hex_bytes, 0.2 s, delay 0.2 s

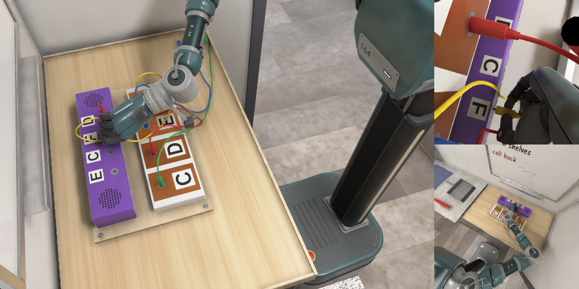R -279 749 575, -86 46 24, -31 -8 -95, 0, tips 16 36 106, 18 57 109, 7 45 63, -10 43 56, -22 41 51. Base. Camera 824, 0 82 58, 100 1 0

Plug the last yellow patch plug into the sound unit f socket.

83C7F180E800800800FF0800800800800800800800800800800800800800800800800800800
